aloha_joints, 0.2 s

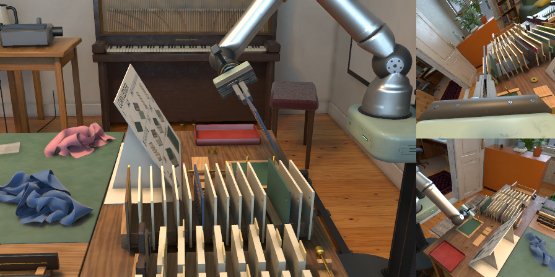R joints 13 41 20 101 63 74 73, 520 229 230, -21 94 -28, 88 5 -47, 4. Torso joints 525. Base. Camera 689 1434 575, -5 -93 -35, -100 6 1
[0.221, 0.711, 0.348, 1.768, 1.098, 1.298, 1.269, 0.04, 0.525, 0.000, 0.000, 0.000]

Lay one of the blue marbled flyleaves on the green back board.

[0.251, 0.745, 0.311, 1.730, 1.056, 1.397, 1.412, 0.00, 0.525, 0.000, 0.000, 0.000]
